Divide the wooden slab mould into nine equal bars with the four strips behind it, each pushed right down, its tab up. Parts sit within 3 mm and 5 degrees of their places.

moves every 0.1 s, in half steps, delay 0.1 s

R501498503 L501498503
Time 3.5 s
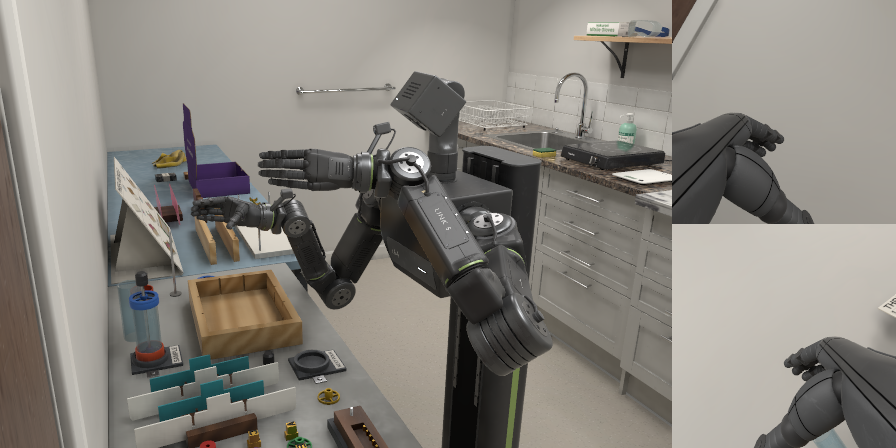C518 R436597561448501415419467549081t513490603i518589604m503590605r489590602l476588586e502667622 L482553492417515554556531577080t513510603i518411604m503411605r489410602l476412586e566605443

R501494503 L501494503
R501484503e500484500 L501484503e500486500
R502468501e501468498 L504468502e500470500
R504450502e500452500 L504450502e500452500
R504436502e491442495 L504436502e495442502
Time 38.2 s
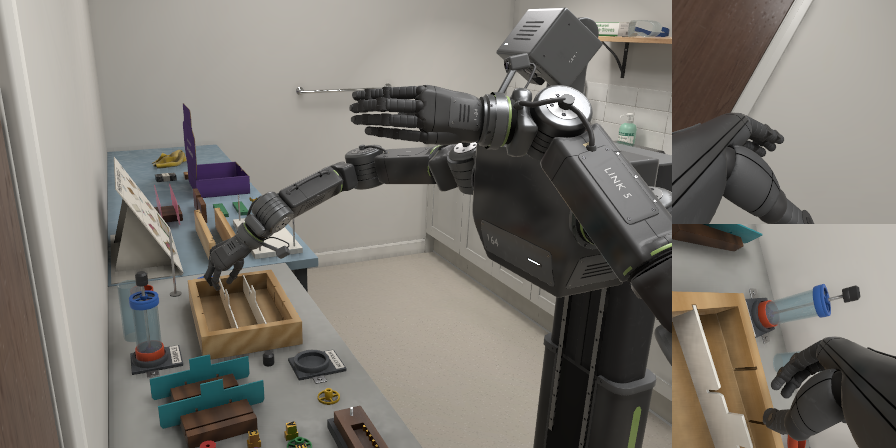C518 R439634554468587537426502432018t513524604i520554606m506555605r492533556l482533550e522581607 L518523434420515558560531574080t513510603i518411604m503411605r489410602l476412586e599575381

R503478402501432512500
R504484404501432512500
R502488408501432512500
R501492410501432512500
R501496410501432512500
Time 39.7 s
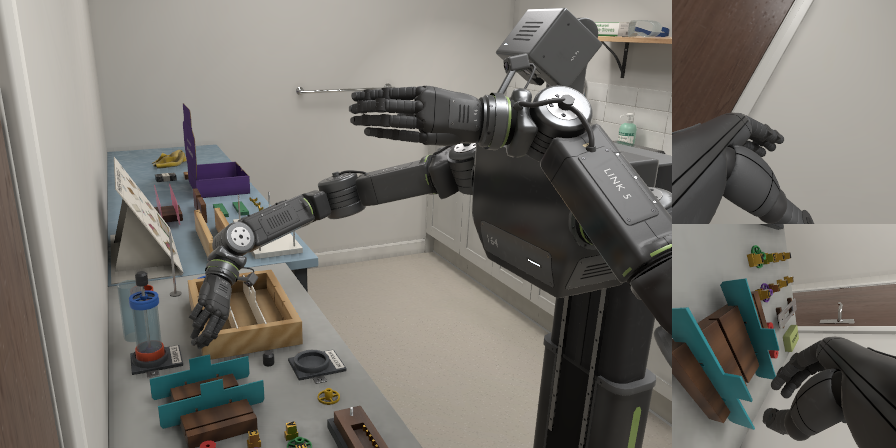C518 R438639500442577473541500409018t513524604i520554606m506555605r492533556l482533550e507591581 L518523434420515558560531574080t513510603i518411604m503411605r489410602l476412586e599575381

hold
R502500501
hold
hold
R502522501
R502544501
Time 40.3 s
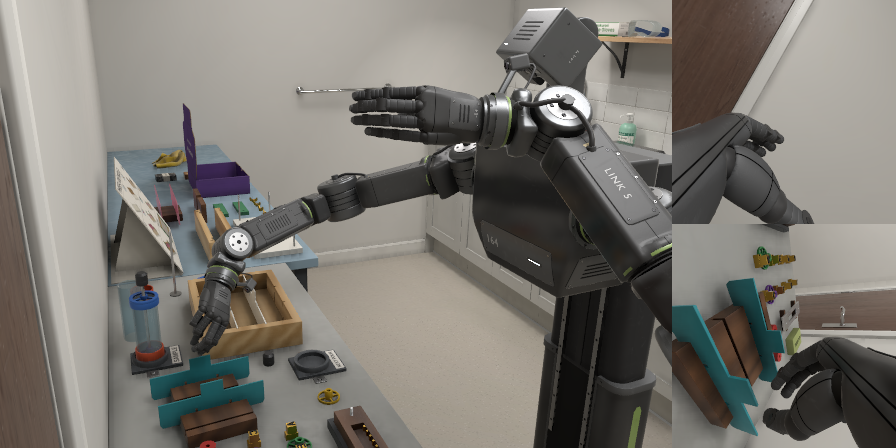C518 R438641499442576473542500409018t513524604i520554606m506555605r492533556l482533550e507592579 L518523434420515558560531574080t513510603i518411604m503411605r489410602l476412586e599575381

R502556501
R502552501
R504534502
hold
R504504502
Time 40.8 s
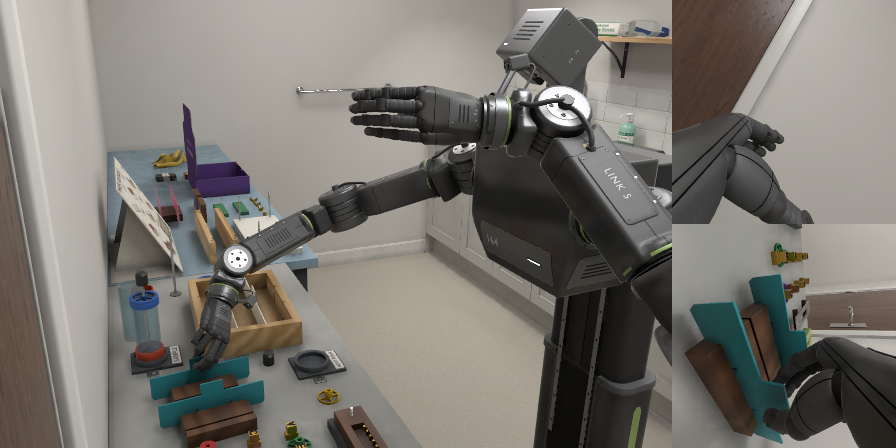C518 R438650499442577472542500409018t513524604i520554606m506555605r492533556l482533550e508597576 L518523434420515558560531574080t513510603i518411604m503411605r489410602l476412586e599575381

R502500501t500502500i500497500m500498500
Rt500505500i500494500m500495500
hold
Rt500504500i500494500m500495500
Rt500504500i500494500m500495500
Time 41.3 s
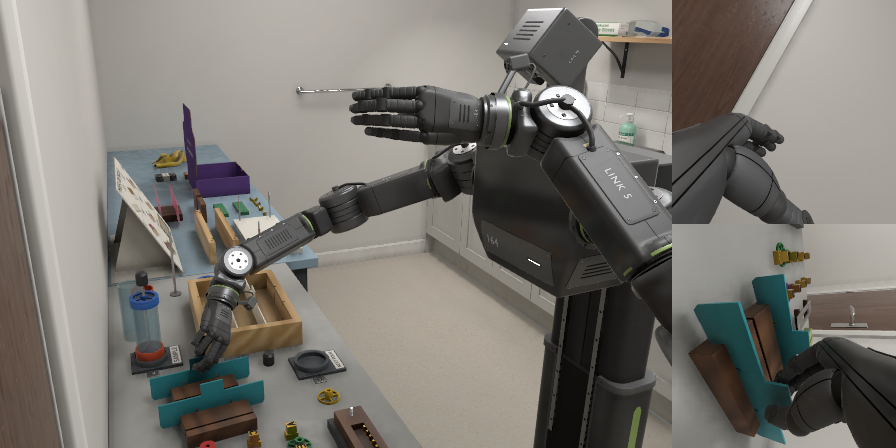C518 R438651499442576473542500409008t513528604i520549606m506550605r492533556l482533550e508598576 L518523434420515558560531574080t513510603i518411604m503411605r489410602l476412586e599575381

Rt500504500i500494500m500495500
Rt500504500i500495499m500495500
Rt500505500m500495500
Rt500502499i499497499m499500500r500500499
Rr500501498l501500499
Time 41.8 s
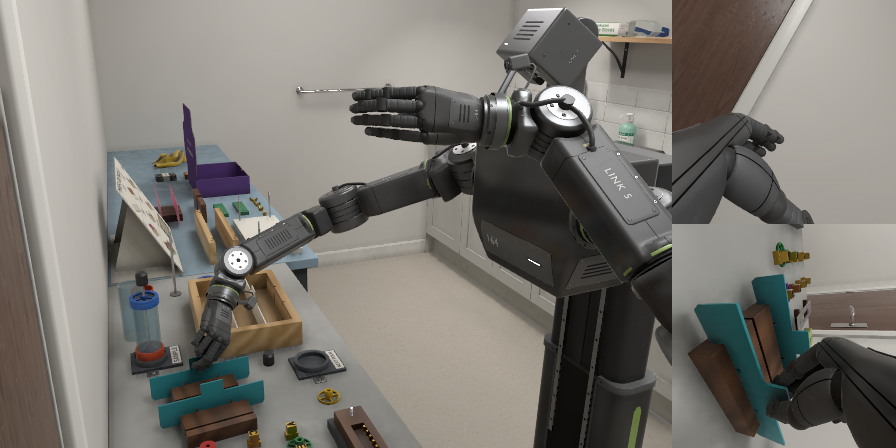C518 R438651499442576473542500409000t513531605i521544606m506544606r492533556l482533550e508598576 L518523434420515558560531574080t513510603i518411604m503411605r489410602l476412586e599575381

R502496501
R502488501
R504476502
R504458502
R504440502
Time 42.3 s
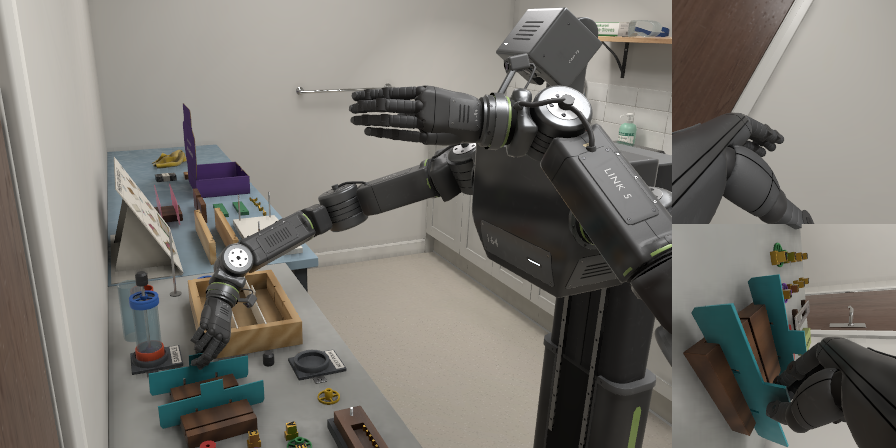C518 R438649499442576473542500409001t513531604i520544606m505545605r492534554l482533549e508597576 L518523434420515558560531574080t513510603i518411604m503411605r489410602l476412586e599575381

R503422499e490460515
R502416501e488454514
R502424501
R502438501
R502462501
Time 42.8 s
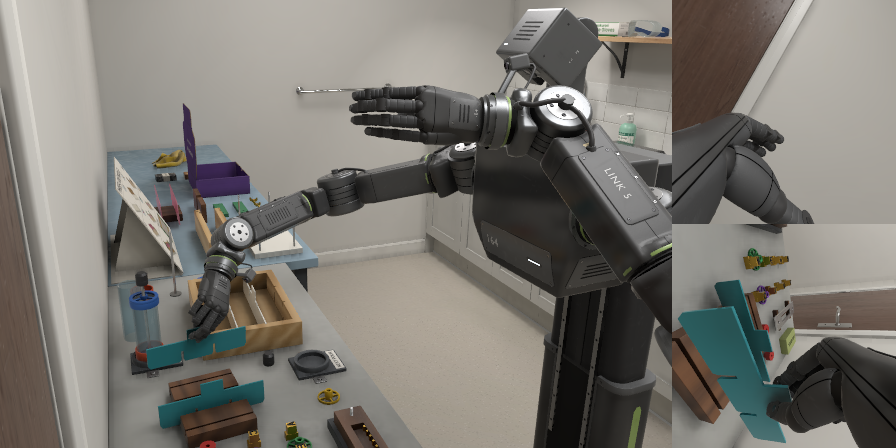C518 R438634499441576473542500409001t513531604i520543606m505546605r492534554l482533549e506590580 L518523434420515558560531574080t513510603i518411604m503411605r489410602l476412586e599575381

R502480501
hold
hold
hold
R508492527
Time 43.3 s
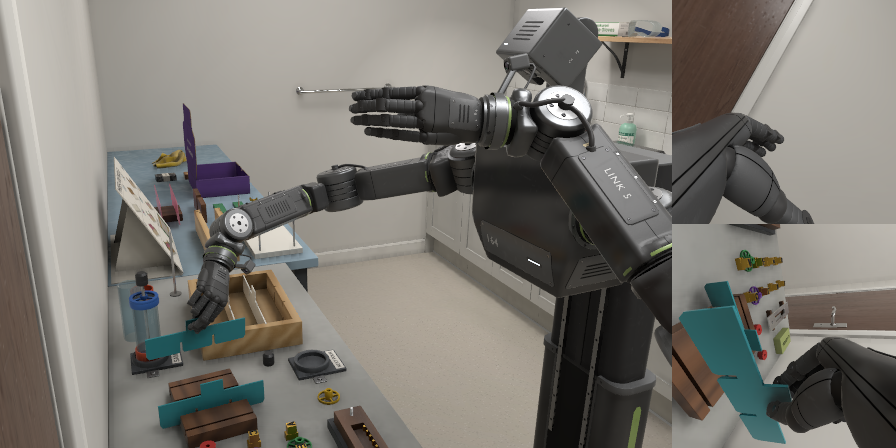C518 R438631499442576473542500409001t513531604i520543606m505546605r492534554l482533549e506587581 L518523434420515558560531574080t513510603i518411604m503411605r489410602l476412586e599575381

R515486556
R522476594
R527470619
R530468634
R530470641i500499500m500499499r500500499l500500499
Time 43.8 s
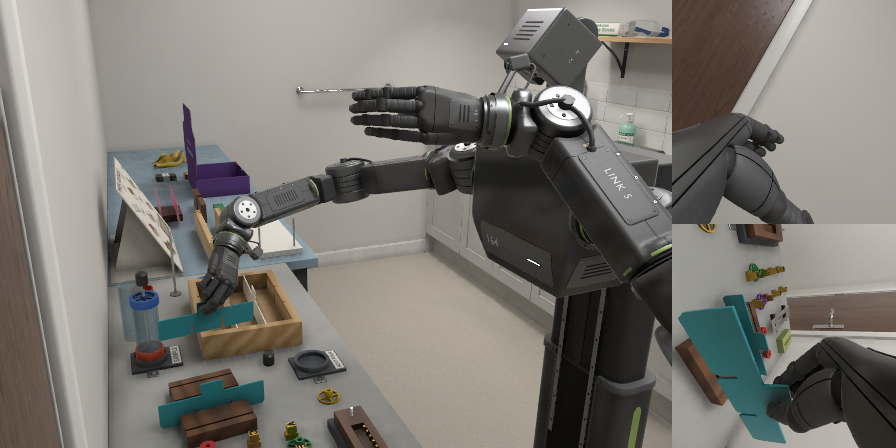C518 R442626517441576473542500409001t513531604i520543606m505546605r492534554l482533549e513585595 L518523434420515558560531574080t513510603i518411604m503411605r489410602l476412586e599575381

R532472642496504498500
R532478642493510496500e570464586
R531486640489516494500
R530498634485520494500
R525518618487520495500
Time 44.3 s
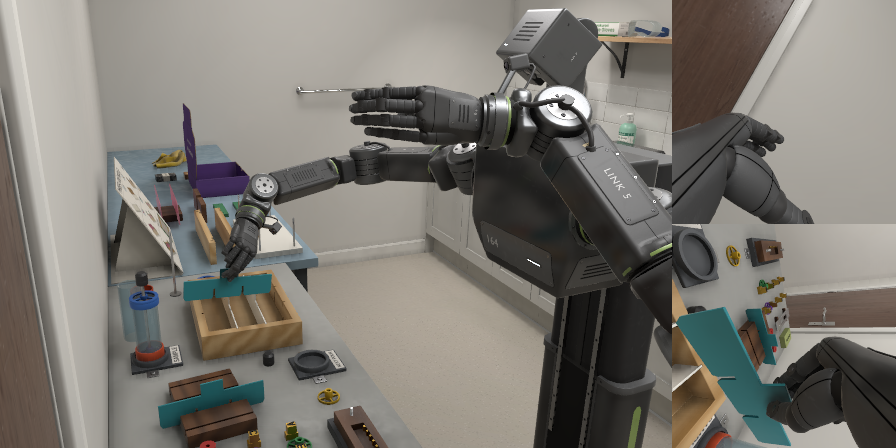C518 R448623546441576473535494407001t513531604i520544606m505545605r492534553l482533548e528578613 L518523434420515558560531574080t513510603i518411604m503411605r489410602l476412586e599575381

R521534596488518496500
R514544562493512496500
R510544537495508497500
R506532515
hold
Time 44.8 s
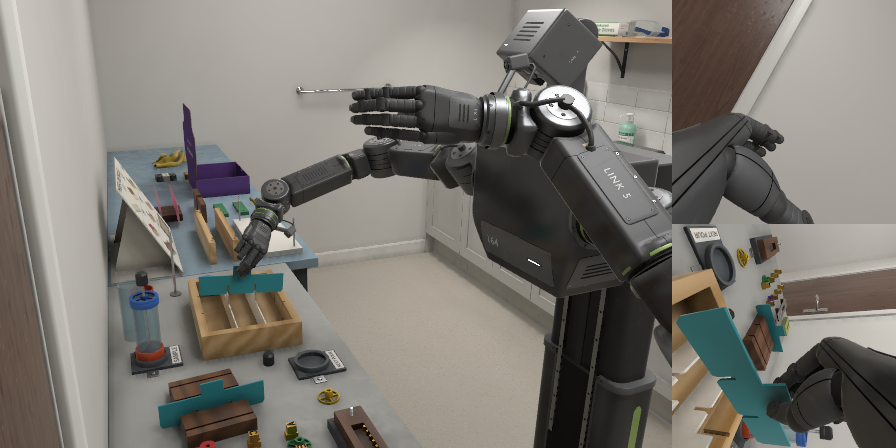C518 R450630559441576473527487405001t513531604i520543606m505545605r492534553l482533548e534577617 L518523434420515558560531574080t513510603i518411604m503411605r489410602l476412586e599575381

hold
hold
hold
hold
R502500501501500498500
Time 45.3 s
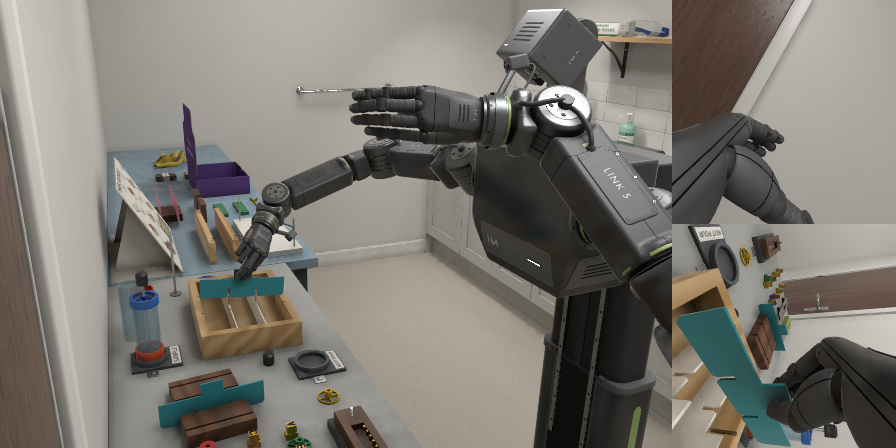C518 R450631559441576473526487404001t513531604i520543606m505545605r492534553l482533548e534577618 L518523434420515558560531574080t513510603i518411604m503411605r489410602l476412586e599575381

R502504501502498496500
R501510498501498494500
R501516498502496492500
R498520499503496490500
R500518500503496490500
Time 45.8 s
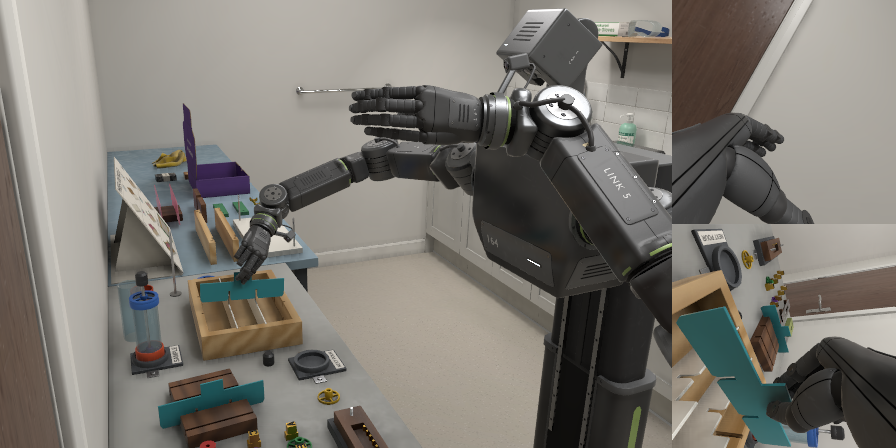C518 R450633559444578473527487405001t513531604i520543606m505545605r492534553l482533548e533578617 L518523434420515558560531574080t513510603i518411604m503411605r489410602l476412586e599575381

R500514500502496492500
R501508498
hold
hold
hold
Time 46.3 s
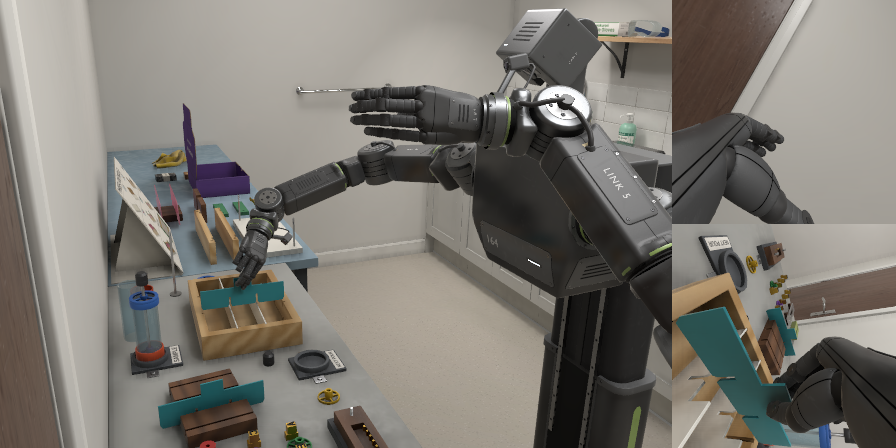C518 R450636559448581473529487405001t513531604i520543606m505545605r492534553l482533548e531580615 L518523434420515558560531574080t513510603i518411604m503411605r489410602l476412586e599575381

R504500500499500502500
R506502501499500506500
R506506501498500508500
R506512501
R504516500497500505500
R503518499
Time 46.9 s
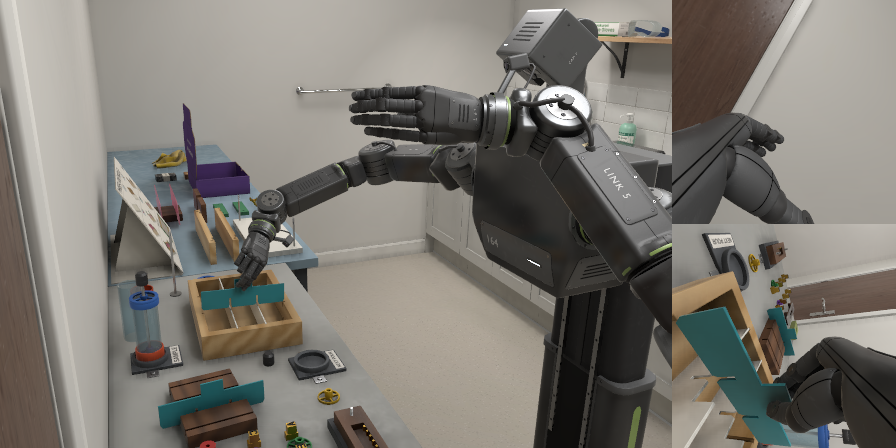C518 R450637559445579472529487405001t513531604i520543606m505545605r492534553l482533548e531580615 L518523434420515558560531574080t513510603i518411604m503411605r489410602l476412586e599575381

R503516499
R503512499501500498500
R503510499503500495500
R503508499505500491500
R500506500504500493500
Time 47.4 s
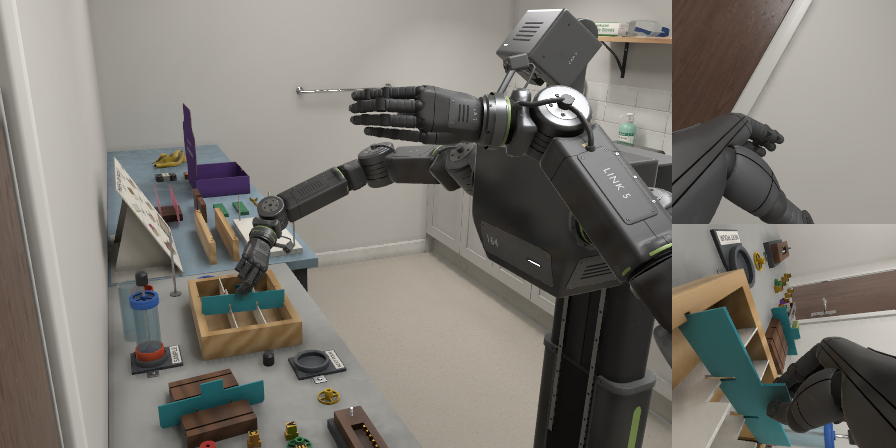C518 R450641559445579472529487405001t513531604i520543606m505545605r492534553l482533548e531582615 L518523434420515558560531574080t513510603i518411604m503411605r489410602l476412586e599575381

R498504499503500495500
hold
hold
hold
hold
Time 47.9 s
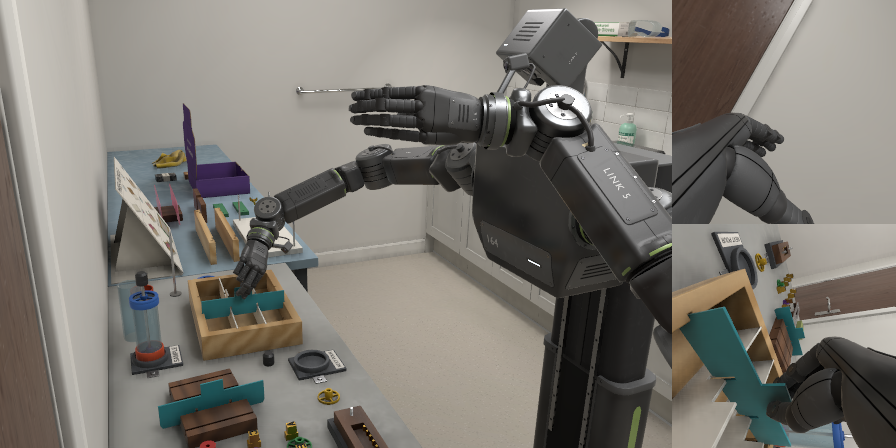C518 R450642559448581473529487405001t513531604i520543606m505545605r492534553l482533548e530583614 L518523434420515558560531574080t513510603i518411604m503411605r489410602l476412586e599575381

R503510499
R503524499
R503534499
R502534501
R503528499
R503522499t501502500
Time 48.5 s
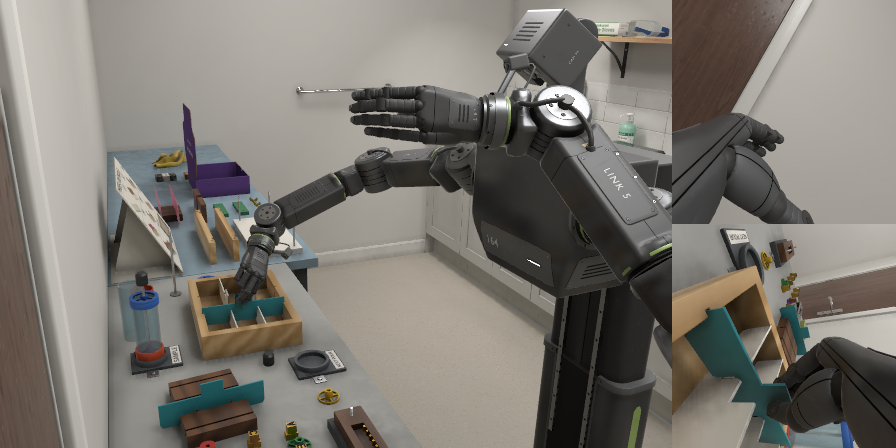C518 R450647559448581473529487405001t513531604i520543606m505545605r492534553l482533548e529586612 L518523434420515558560531574080t513510603i518411604m503411605r489410602l476412586e599575381

Rt500501500
Rt500499500i500501500m500501500
Rt500498500i500502500m500502500
Ri500503500m500503500
Rt500497500i500505501m500503500
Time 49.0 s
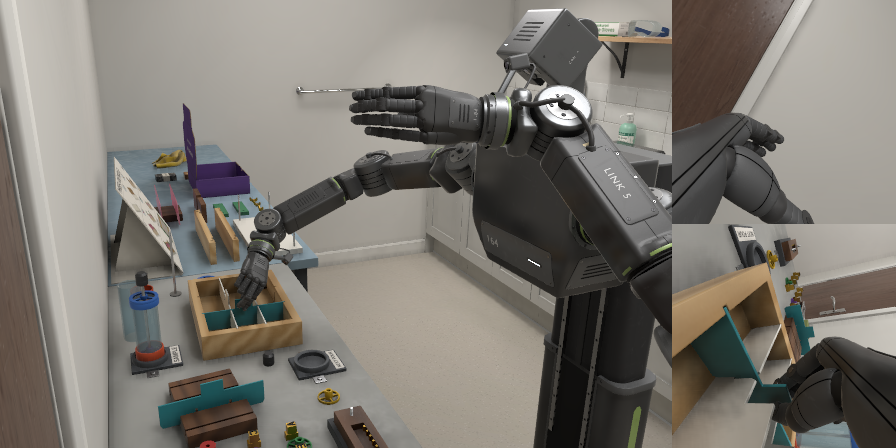C518 R450650559448581473529487405003t512529605i520543606m505547605r492534553l482533548e529586612 L518523434420515558560531574080t513510603i518411604m503411605r489410602l476412586e599575381

Rt500495500i501511501m500506500
Rt500494500i500517500m500506500r500500501l500500501
Rt500497500i500513500r500500502
Ri500505498
Rl500500501
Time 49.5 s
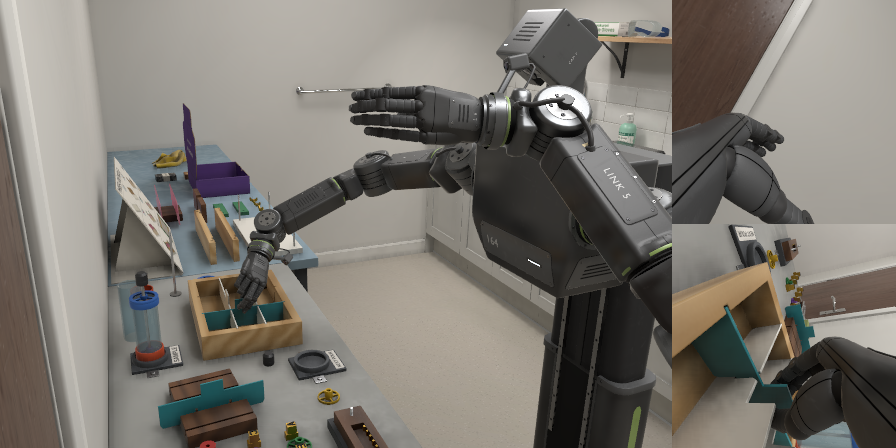C518 R450650559448581473529487405018t512524605i519556606m505554605r492534554l482533549e529586612 L518523434420515558560531574080t513510603i518411604m503411605r489410602l476412586e599575381

Rl500500501
Ri500499500
R502496501
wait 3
R502464496
R502434488
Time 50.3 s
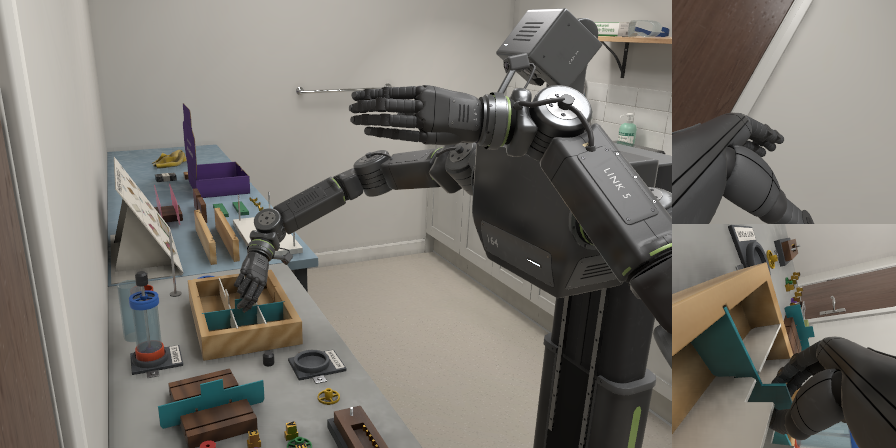C518 R450649559448581473529487405018t512524605i520554606m505554605r492534555l482533550e529586612 L518523434420515558560531574080t513510603i518411604m503411605r489410602l476412586e599575381

R500414450503498499500e492466502
R501418405505494498500
R498432365506492497500
R496450343509492496500
R496464336509490496500
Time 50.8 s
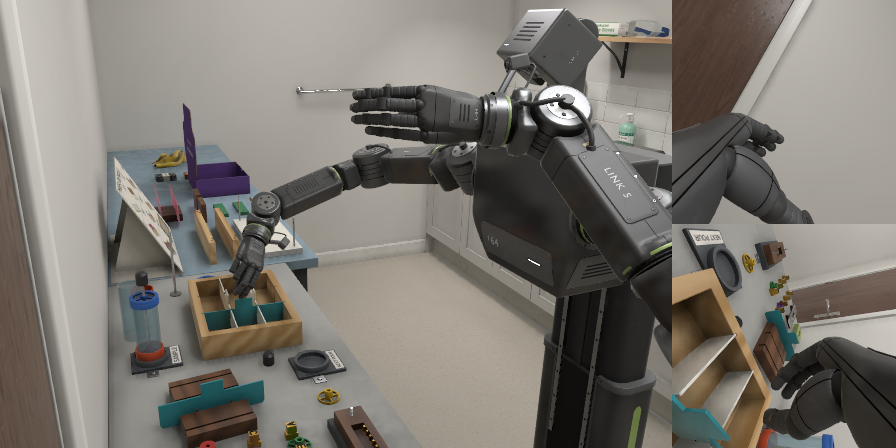C518 R450636547450582474531489406018t512524605i520554606m505554605r492534555l482533550e526582611 L518523434420515558559531574080t513510603i518411604m503411605r489410602l476412586e599575381

R497476333509490496500
R497484333509490496500e425506400
R498492331511490497500
R497498333511490497500
R498506335508490498500
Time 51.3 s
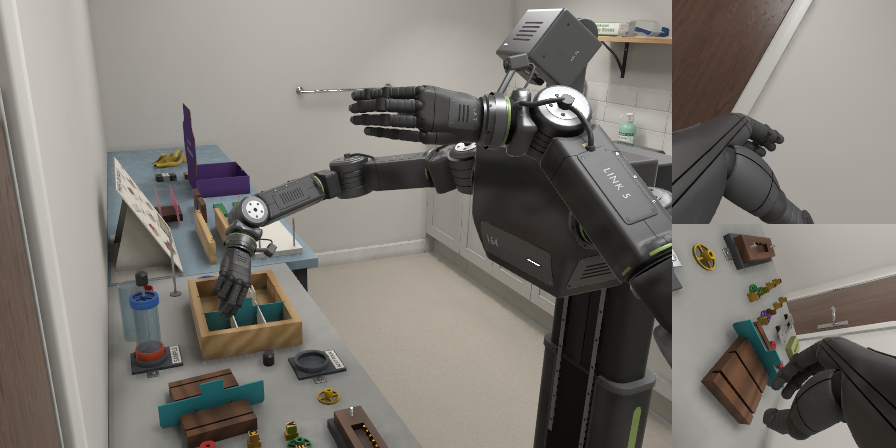C518 R448631509455586477538496408018t512524605i520554606m505554605r492534555l482533550e508584588 L518523434420515558560531574080t513510603i518411604m503411605r489410602l476412586e599575381

R497518346508492498500
R499530363505494498500e465512372
R501544398505496498500
R502550433
R502538467
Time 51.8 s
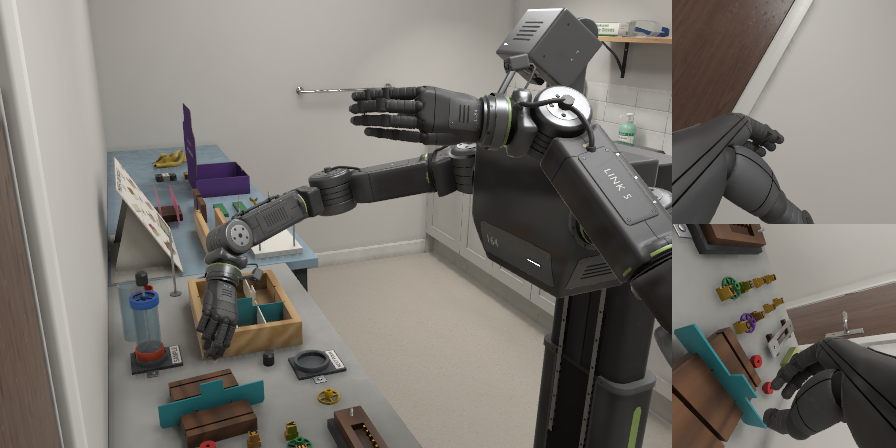C518 R447636482458588480542499409018t512524605i520554606m505554605r492534555l482533550e502586567 L518523433420515558559531574080t513510603i518411604m503411605r489410602l476412586e599575381

hold
hold
R503502504
hold
hold
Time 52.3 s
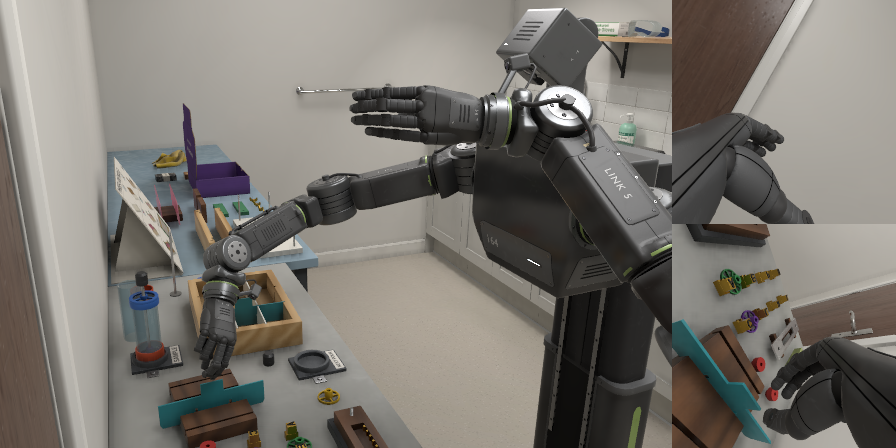C518 R447641478458588480543500410018t512524605i520554606m505554605r492534555l482533550e501588562 L518523434420515558560531574080t513510603i518411604m503411605r489410602l476412586e599575381

hold
hold
R501498503
hold
R501498503
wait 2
R504522502
R504544502
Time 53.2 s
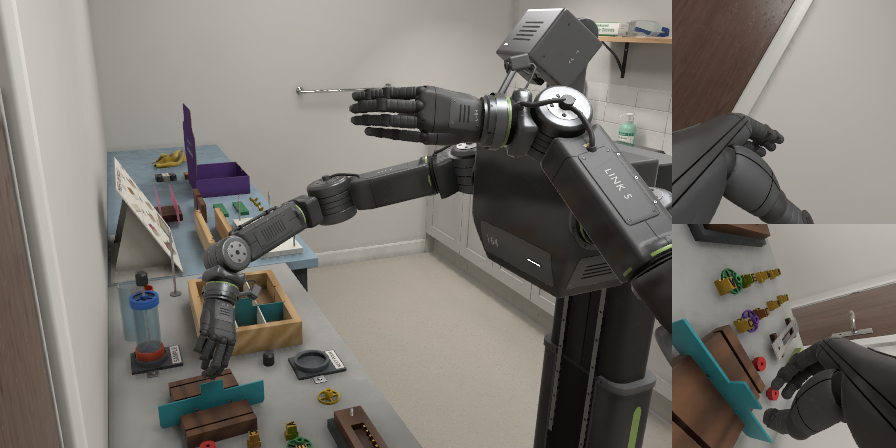C518 R447641478458588480543500410018t512524605i520554606m505554605r492534555l482533550e502589562 L518523434420515558560531574080t513510603i518411604m503411605r489410602l476412586e599575381

R504556502
R502552501
R502534501
hold
hold
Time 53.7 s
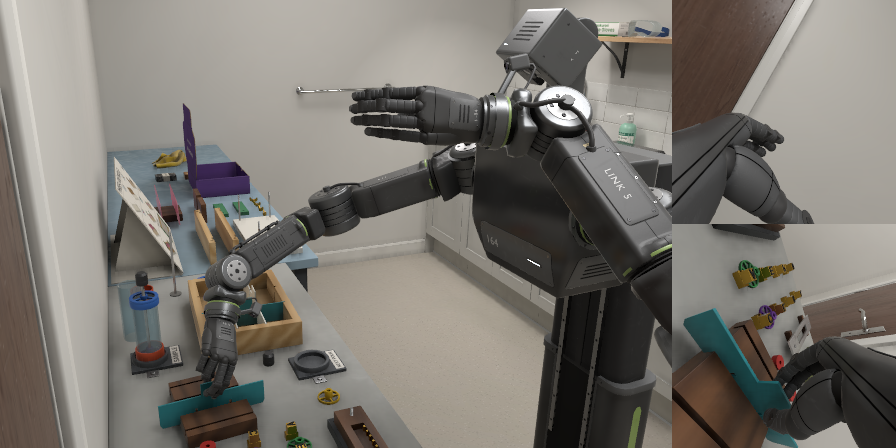C518 R447651478458588480543500410018t512524605i520554606m505554605r492534555l482533550e503594560 L518523434420515558560531574080t513510603i518411604m503411605r489410602l476412586e599575381

Rt500503500i500496500m500498501
Rt500505500i500494500m500496501
Rt500505500i500494499
Rt500505500i500493500m500494500
Rt500505500i500494500m500494500
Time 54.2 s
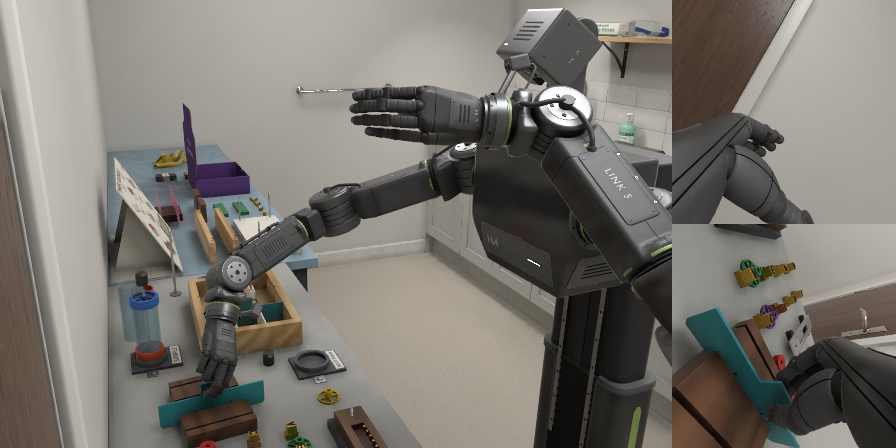C518 R447651478458588480543500410009t512528605i520549605m505550606r492534555l482533550e503594560 L518523434420515558560531574080t513510603i518411604m503411605r489410602l476412586e599575381

Rt500505500i500495500m500494500
Rt500505500i500495499m500494499
Rt500503499i500497499m500499499
Ri499497499r500500499
R502490501l500500499
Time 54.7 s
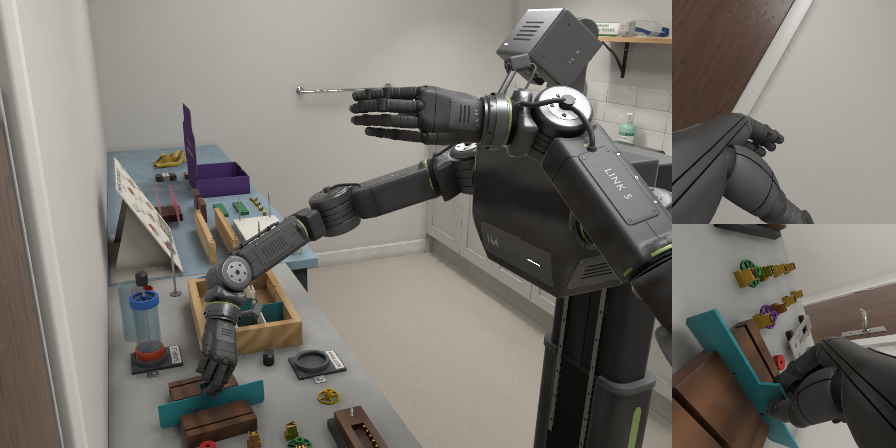C518 R447651478458588480543500410001t512531605i521544606m505545606r492534555l482533550e503594560 L518523434420515558560531574080t513510603i518411604m503411605r489410602l476412586e599575381

R502476501r500500498
R502456501
R503438504
R503422504e487460511
R504416502e489454512
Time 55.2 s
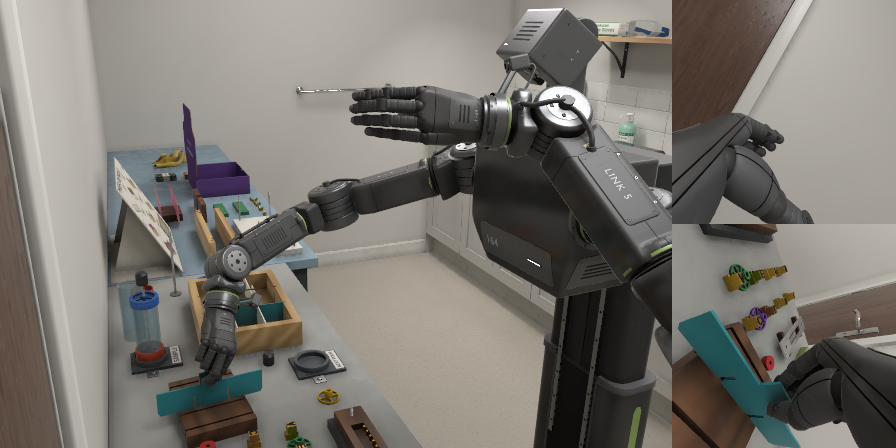C518 R447642478458588480543500410001t512532605i520544606m505546605r492534553l482533549e502590562 L518523434420515558560531574080t513510603i518411604m503411605r489410602l476412586e599575381

R502424501
R502440501
R502462501
hold
hold
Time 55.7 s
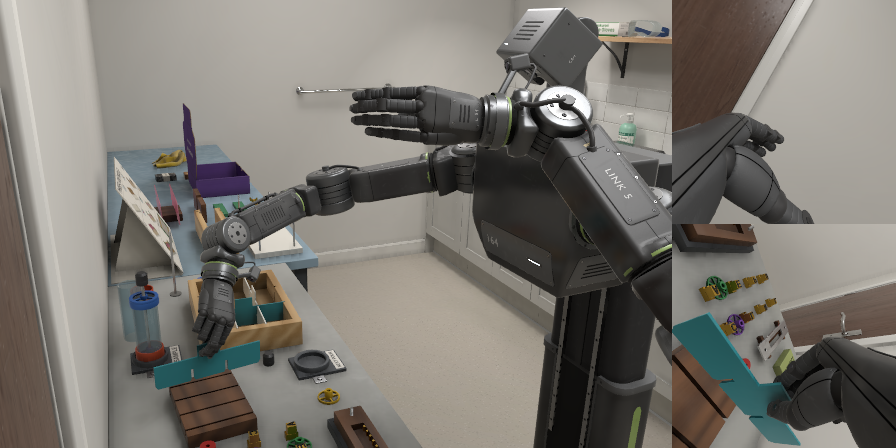C518 R447631478458588480543500410001t512531605i520544606m505546605r492534553l482533549e501584564 L518523434420515558560531574080t513510603i518411604m503411605r489410602l476412586e599575381

hold
hold
R515496531
R526492562500502500500
R536486601498504499500
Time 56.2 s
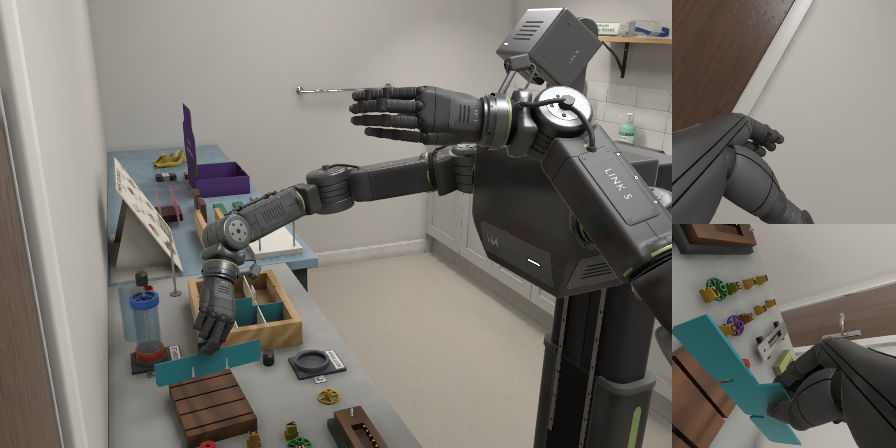C518 R448631480458588480543500410001t512531605i520544606m505546605r492534553l482533549e501584565 L518523433420515558560531574080t513510603i518411604m503411605r489410602l476412586e599575381

R540480628498506499500
R539478646496506498500e548478633
R535478653496506498500t501502499i500499499m500498499e559476630
R529478657497508496500
R523480658497508496500
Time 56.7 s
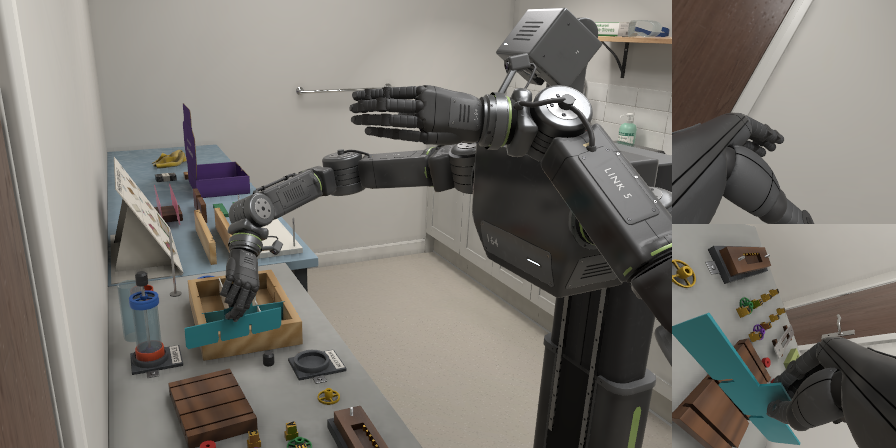C518 R455627507457588480539498408001t512531604i520544606m505545605r492534553l482533549e509581590 L518523434420515558560531574080t513510603i518411604m503411605r489410602l476412586e599575381

R516480659499508497500
R510480658498508499500
R503482658498508499500
R496486659496510498500
R487490659496510498500
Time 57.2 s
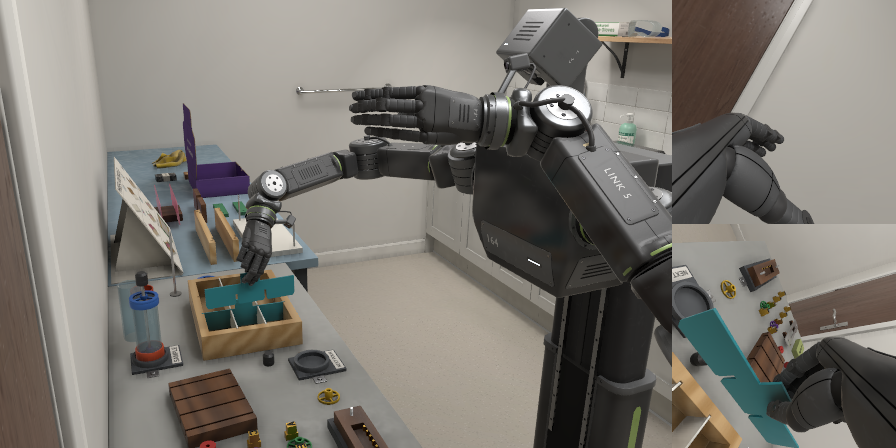C518 R457623539457588481533496406001t513531604i520544605m505545605r492534553l482533549e524576610 L518523434420515558560531574080t513510603i518411604m503411605r489410602l476412586e599575381

R479494657496508498500
R468504651498508499500
R460514642499506497500
R450526618500506500500
R446536591500506500500e459518471
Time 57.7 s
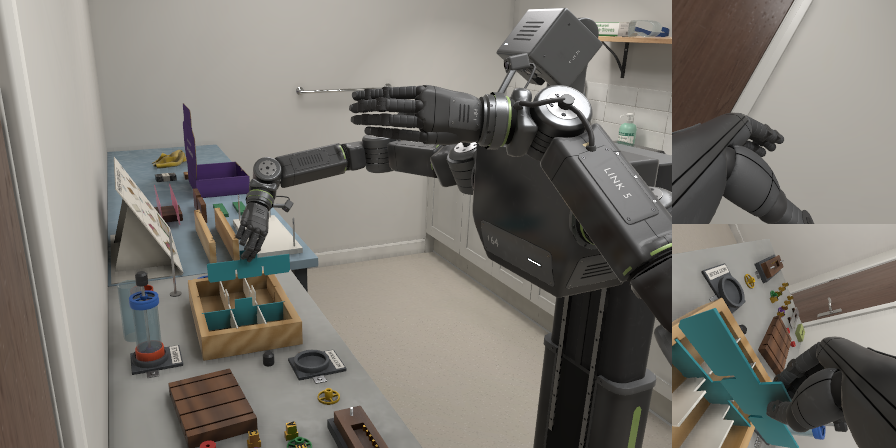C518 R451624570457588481528493404001t513531604i520544605m505545605r492534553l482533549e532574617 L518523434420515558560531574080t513510603i518411604m503411605r489410602l476412586e599575381

R451540560
R461536534
R478524515
R491512504
hold
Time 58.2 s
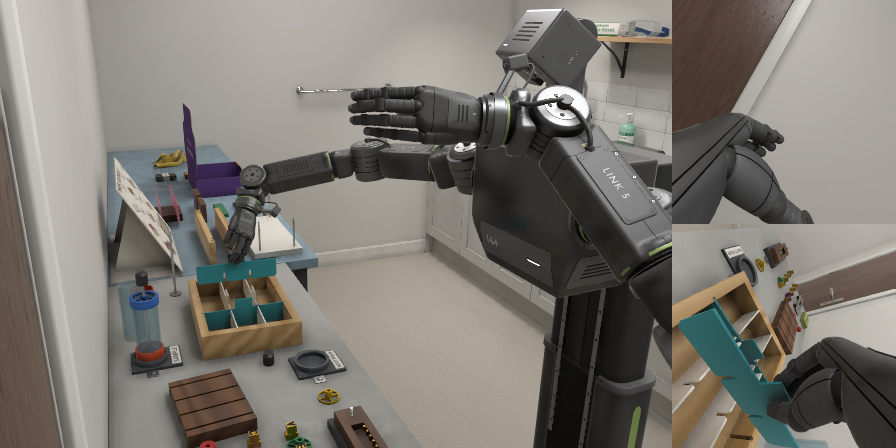C518 R442631581457588482526493404001t513531604i520544605m505545605r492534553l482533549e525578611 L518523434420515558560531574080t513510603i518411604m503411605r489410602l476412586e599575381

hold
hold
R501498498
hold
hold
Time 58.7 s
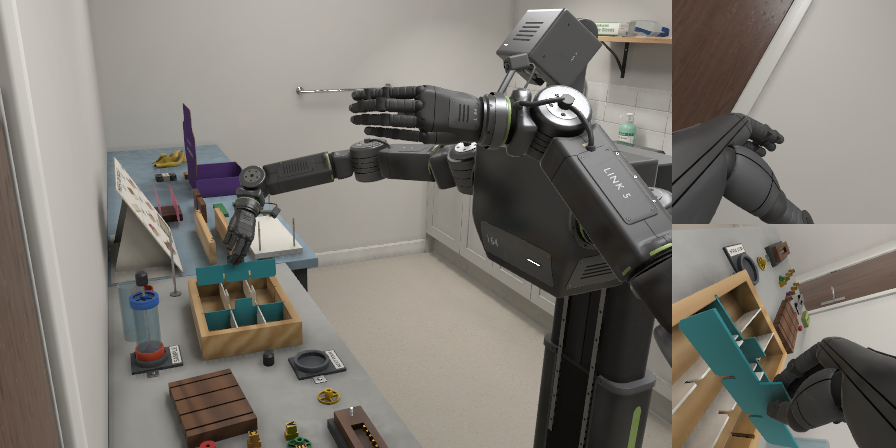C518 R442631581457588483525493404001t513531604i520544605m505545605r492534553l482533549e525578611 L518523434420515558560531574080t513510603i518411604m503411605r489410602l476412586e599575381

R503500499
R504504502502498501500
R504512500502496501500
R503518499504494502500
R502520496503494504500
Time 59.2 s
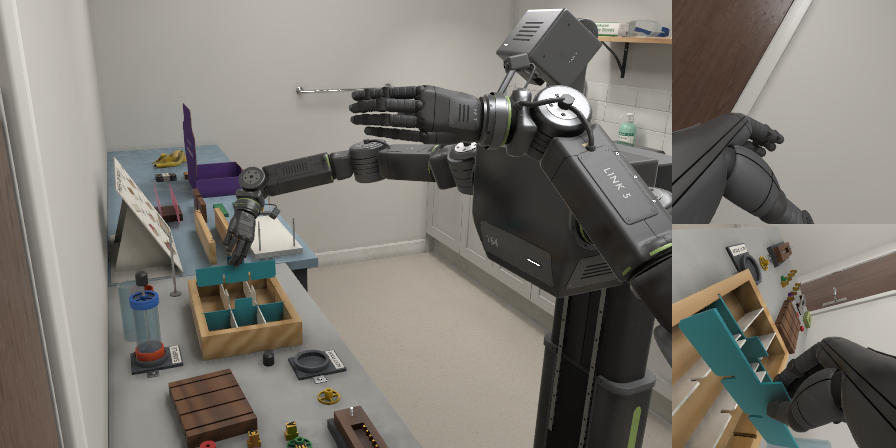C518 R442633581456588483527494404001t513531604i520544605m505545605r492534553l482533549e525578610 L518523434420515558560531574080t513510603i518411604m503411605r489410602l476412586e599575381

R502520496503494504500
R504514497503496504500
R504508497
hold
R503500499
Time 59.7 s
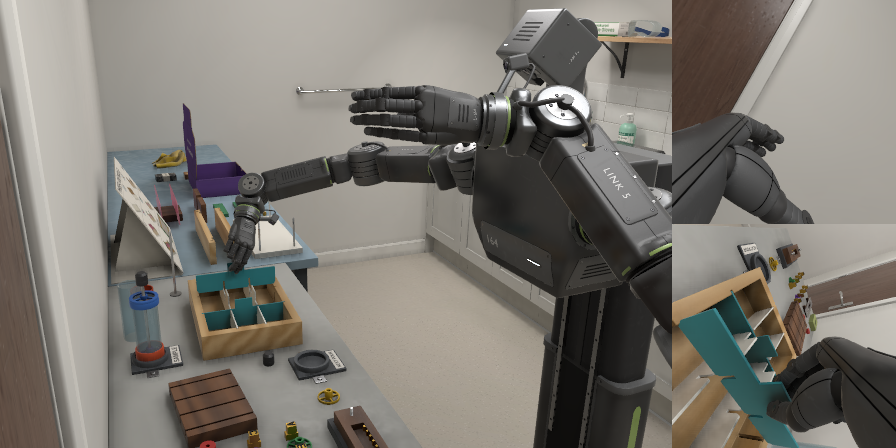C518 R442636581455588483530496405001t513531604i520544605m505545605r492534553l482533549e524580609 L518523434420515558560531574080t513510603i518411604m503411605r489410602l476412586e599575381

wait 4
R504498497
hold
R504498497
hold
hold
R505498498498498504500
R507500499499498506500
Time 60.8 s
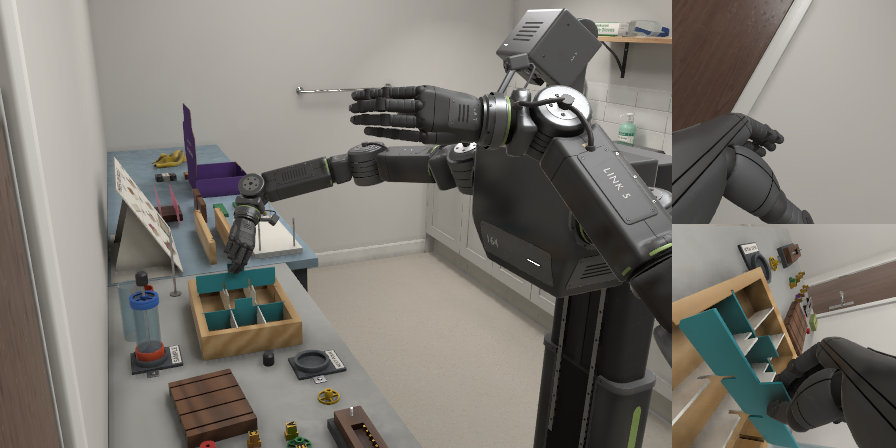C518 R442636581455588483530496405001t513531604i520544605m505545605r492534553l482533549e524580609 L518523434420515558560531574080t513510603i518411604m503411605r489410602l476412586e599575381

R509506500498500508500
R506510501499500506500
R504514500497500505500
R503516499498500504500
R503516499
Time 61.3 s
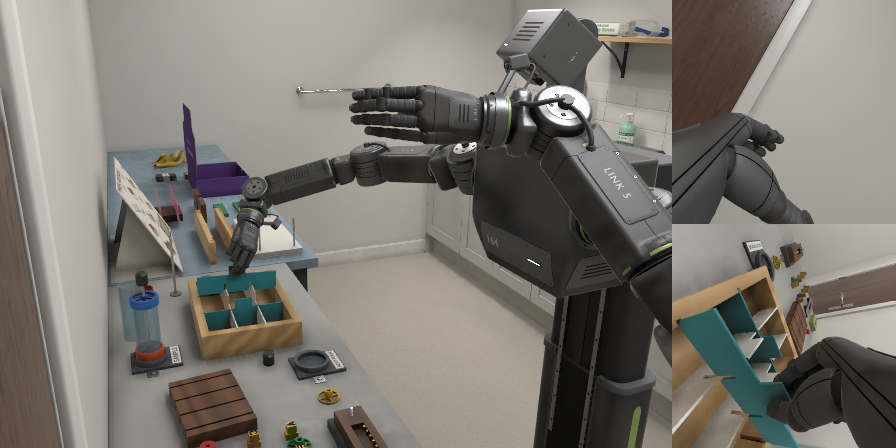C518 R443639581452585481531496405001t513531604i520544605m505545605r492534553l482533549e525580611 L518523434420515558560531574080t513510603i518411604m503411605r489410602l476412586e599575381

R503512499501500498500
R503510499503500495500
R501508498505500491500
R499506497
R499504497503500495500
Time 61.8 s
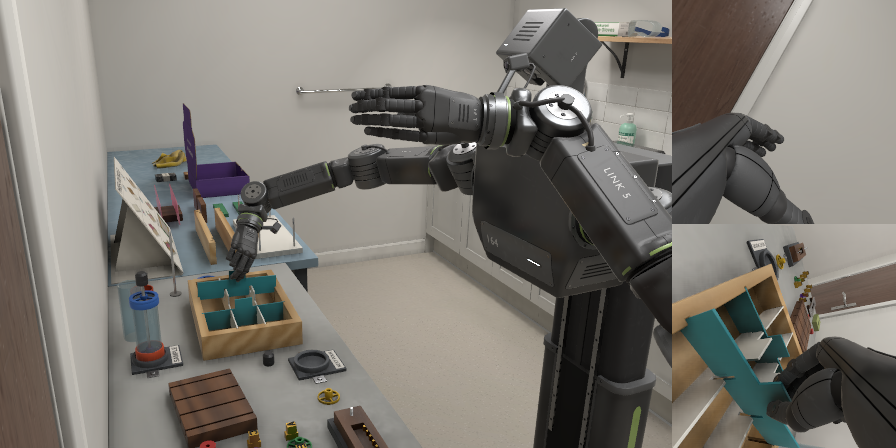C518 R443642581454587482530497405001t513531604i520544605m505545605r492534553l482533549e524582609 L518523434420515558560531574080t513510603i518411604m503411605r489410602l476412586e599575381

R499500497
hold
hold
R503498499
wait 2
R503510499
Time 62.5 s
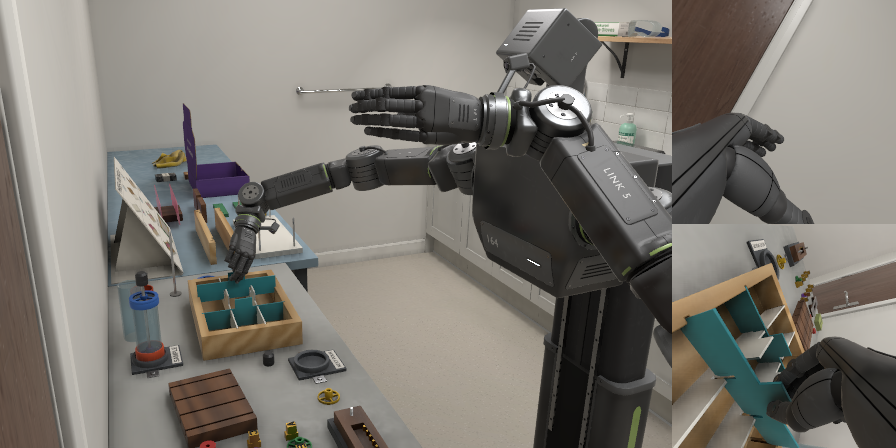C518 R442642580455588483530497405001t513531604i520544605m505545605r492534553l482533549e523582608 L518523434420515558560531574080t513510603i518411604m503411605r489410602l476412586e599575381

R503522499
R503532499501500498500
R503534499
R503530499
R503522499500500500500
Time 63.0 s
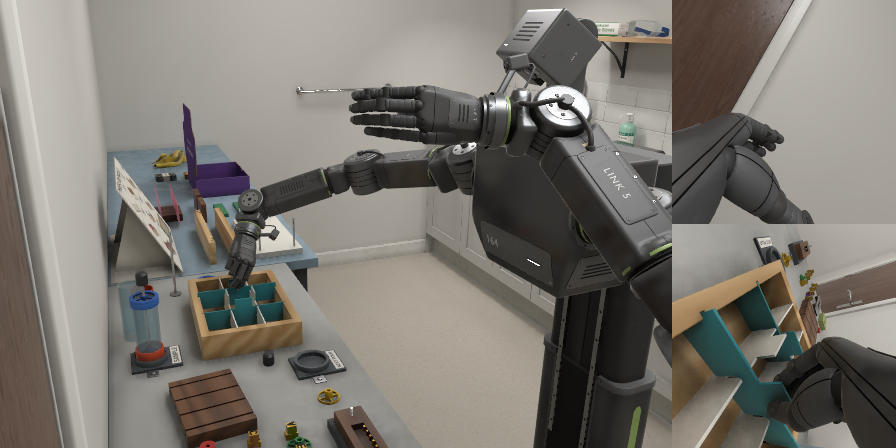C518 R442648580456588483530497405001t513531604i520544605m505545605r492534553l482533549e522585606 L518523434420515558560531574080t513510603i518411604m503411605r489410602l476412586e599575381

Rt500501500i500499500m500499500
Rt500499500i500501500m500501500
Rt500498500i500502500m500502500
Rt500498500i500503500m500503500
Rt500497500i500503500m500503500
